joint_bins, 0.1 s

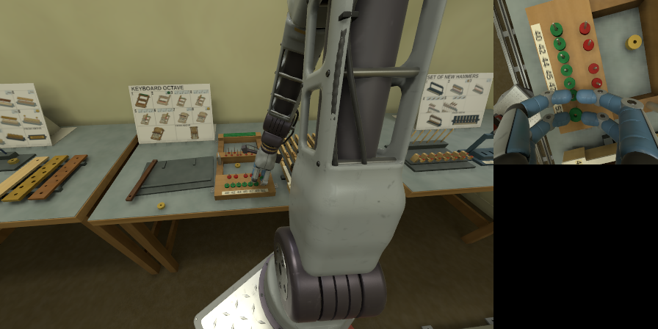R joints 32 18 138 29 25 -15, 627 -150 62, 13 15 -98, 74 -68 -1, 5, tips 18 -12 128, 18 9 127, -18 15 130, -18 -16 130. Torso joints 385. Base. Head -35 43. Camera 289 142 542, 60 -42 -68, -58 -82 0

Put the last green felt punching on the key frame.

128 128 128 128 128 128 22 128 127 129 128 131 129 128 131 130 128 126 129 128 128 128 128 128 128
